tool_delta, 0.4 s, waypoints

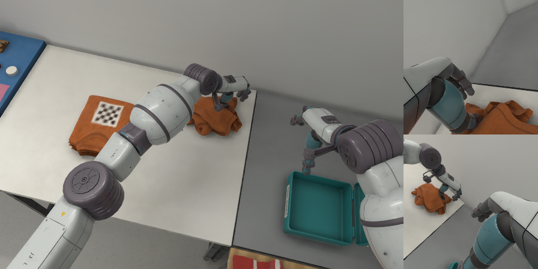R 316 697 359, 0 100 0, -3 0 100, 119, tips 21 -14 152, 30 130 154, 6 130 155. L 190 932 654, 15 98 9, -83 18 -53, 42, tips 21 -27 153, 29 -89 154, 6 -90 154. Base. Camera 986, 6 88 47, 100 -7 0

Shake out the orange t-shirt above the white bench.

R500500500 L500502524500500500501t500500500i500500500m500500500
